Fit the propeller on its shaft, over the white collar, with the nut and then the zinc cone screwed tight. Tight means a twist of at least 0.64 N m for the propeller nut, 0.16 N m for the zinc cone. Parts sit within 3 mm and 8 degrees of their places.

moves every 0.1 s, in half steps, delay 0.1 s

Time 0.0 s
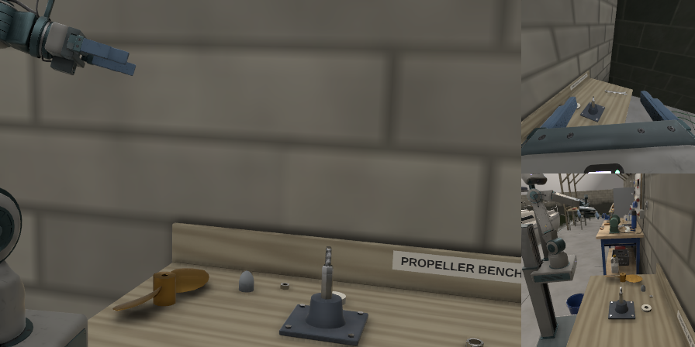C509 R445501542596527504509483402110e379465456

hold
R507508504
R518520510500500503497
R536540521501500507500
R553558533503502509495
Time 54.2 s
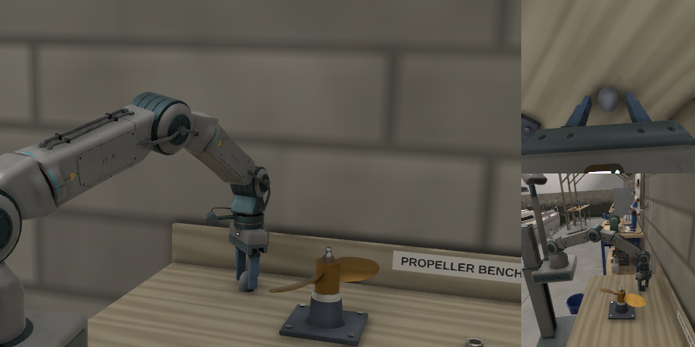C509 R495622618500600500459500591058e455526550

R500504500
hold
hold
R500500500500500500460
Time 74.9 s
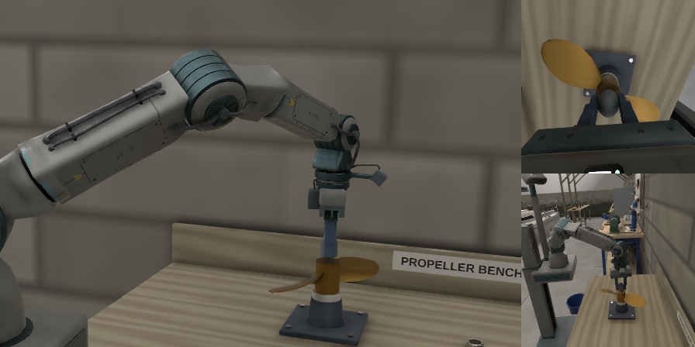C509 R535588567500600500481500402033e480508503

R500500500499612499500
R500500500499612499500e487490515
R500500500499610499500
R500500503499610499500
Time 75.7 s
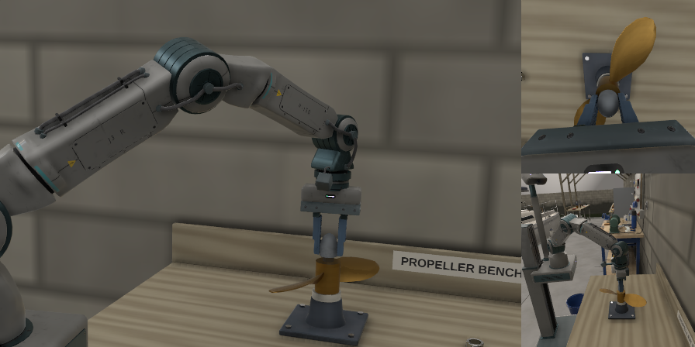C509 R535588567500600500404500529033e473503511

R501500501499610499500
R501500501499610499500e487496518
R501500501499612499500
R501500501499612499500
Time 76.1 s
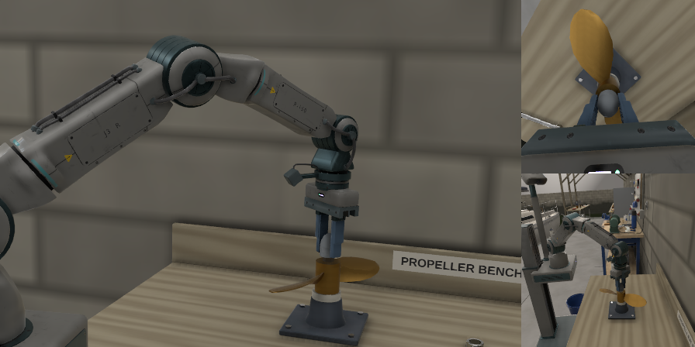C509 R535588567500600501457499590033e470502515

R501500501499612499500
R501500501497612500500
R501500501497612500500
R501500501497610500500
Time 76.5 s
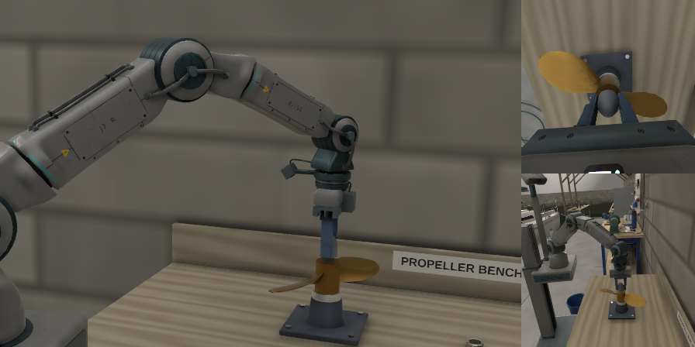C509 R535588567500600501539499592033e467501520

R501500501497610500500
R501500501497612500500e490504521
R500500500497612500500
R500500500497610500500
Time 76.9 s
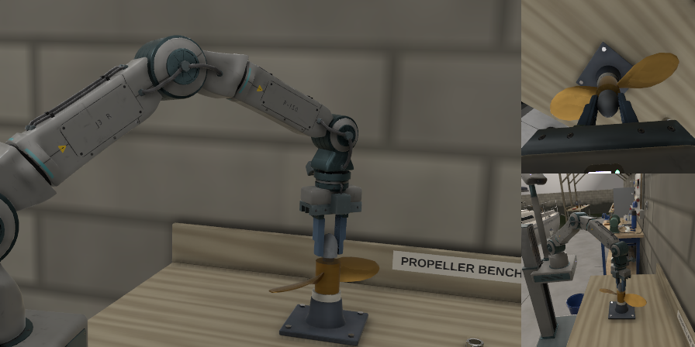C509 R535588567500600501595500533033e463501525

R500500500497608500500
R500500500497602500500
R500500500500588500500
R500500500500574500500
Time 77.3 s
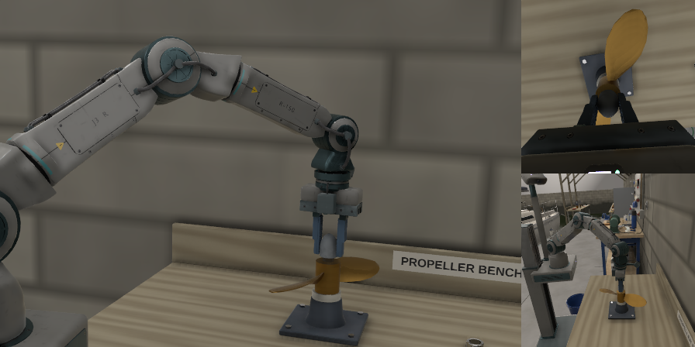C509 R535588567500600500590500457033e461502530

R500500500499558499500
R500500500499544499500
R500500500499530499500
R500500500499518499500
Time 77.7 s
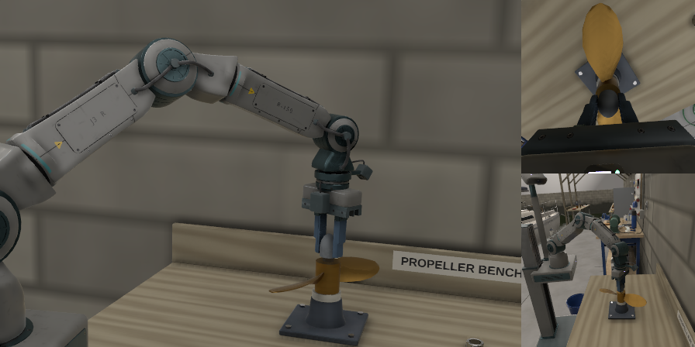C509 R535588567500600501567500426033e459503532

R500500500499510499500
hold
hold
R500500500500502500516
hold
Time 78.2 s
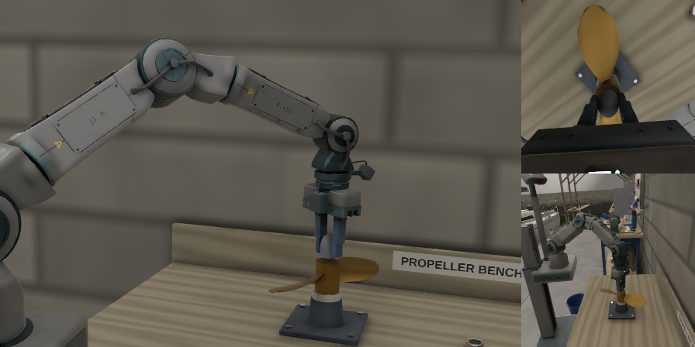C509 R535588567500600500563500422033e459504533

hold
hold
R500496500499502499507
R500474500
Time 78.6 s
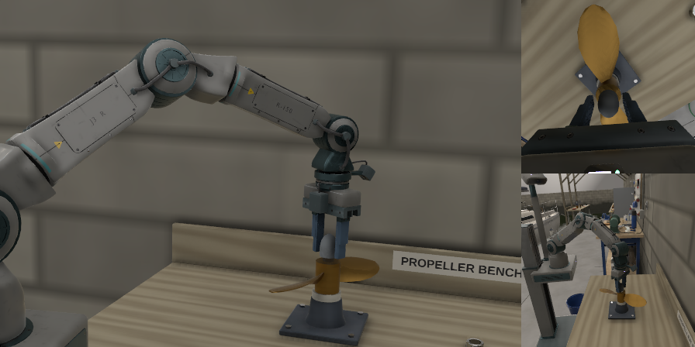C509 R535588567500600501563500422049e459504533

R499450499500500500508
R495430491504492496500
R489424483512484489500
R478434471520472481500e448406436
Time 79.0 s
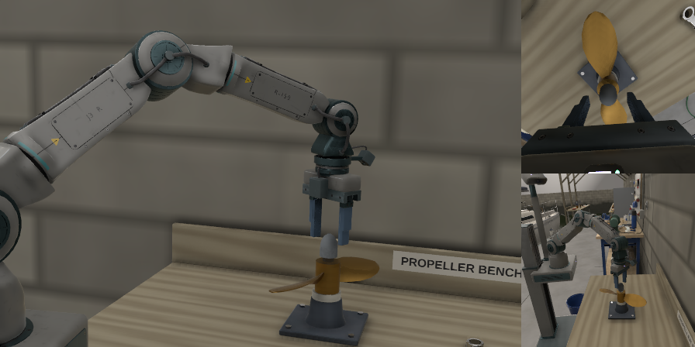C509 R535579566502600501564500423064e456499531

R468450461528462474500
R466464455533458474500
R464470457536456477503
R463474458537458481500
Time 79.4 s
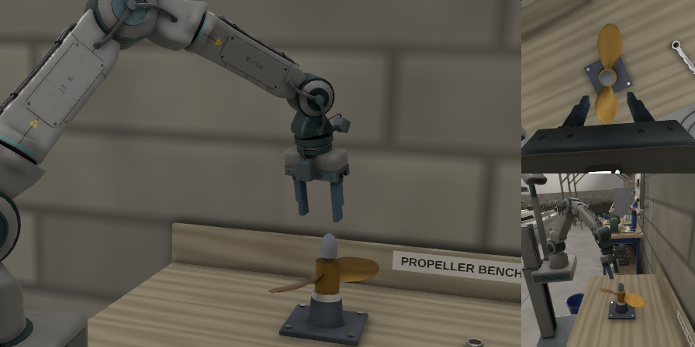C509 R529567559516596523581500442064e445479514

R464476459536460483500
R470480468529468487500
R479486481520478492500
R490494493511488497500
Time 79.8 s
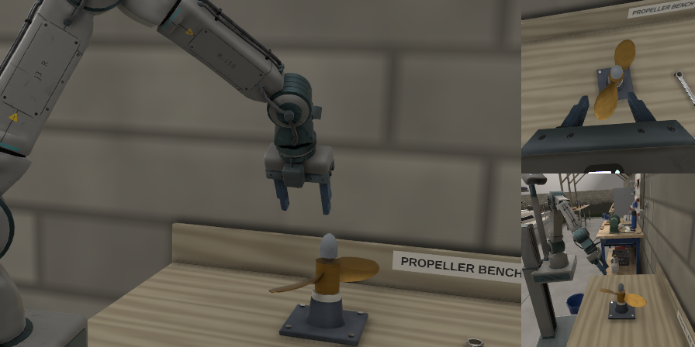C509 R521562550518585550594499466067e439470495

hold
hold
hold
hold
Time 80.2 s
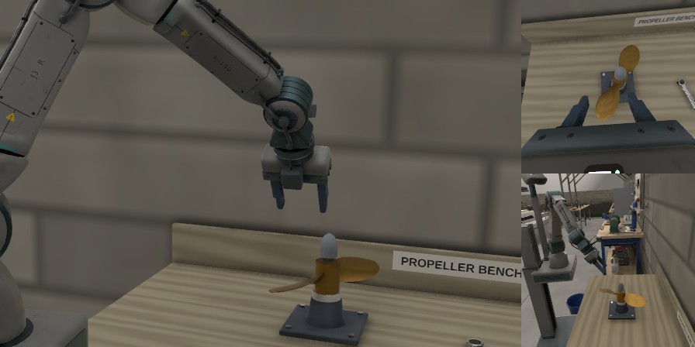C509 R520561549517582555596500471067e439469492

hold
hold
hold
hold
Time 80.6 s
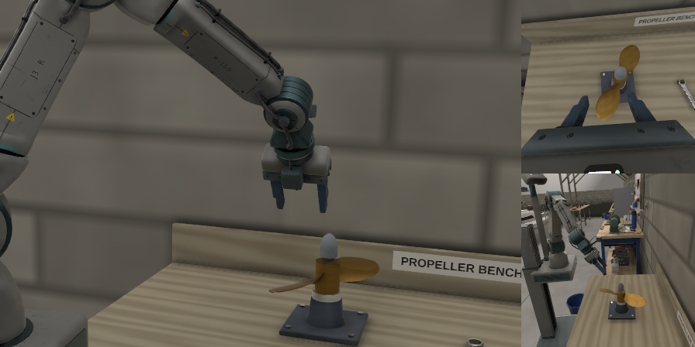C509 R520561549517582555596500471067e439469492

hold
hold
hold
hold
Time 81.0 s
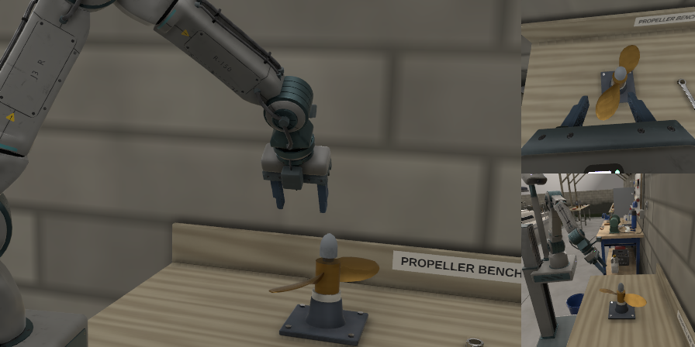C509 R520561549517582555596500471067e439469492

done
